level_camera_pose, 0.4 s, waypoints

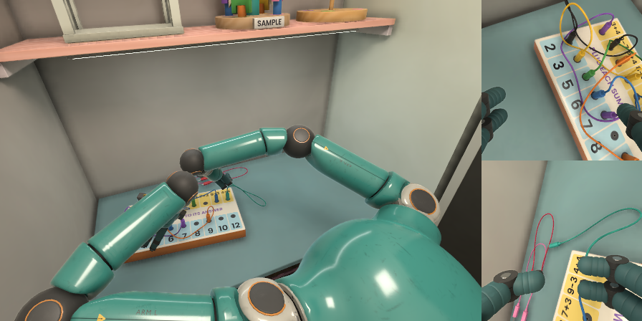R -86 525 751, 26 65 71, 50 54 -68, 27, tips 0 -23 129, 12 22 131, -12 21 130. L -256 541 514, -48 83 30, 23 -21 95, 107, tips 0 63 146, 12 -62 147, -12 -61 147. Base. Camera 716, -2 54 84, 100 4 0
R479631438526565571550554432027t500500500i500500500m500500500 L436635379452583530523479595107t500500500i500500500m500500500 B500500500

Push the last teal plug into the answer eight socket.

R479629451511572569498569428021t500503500i500497499m500497500 L436635379451582531524478595107t500499499
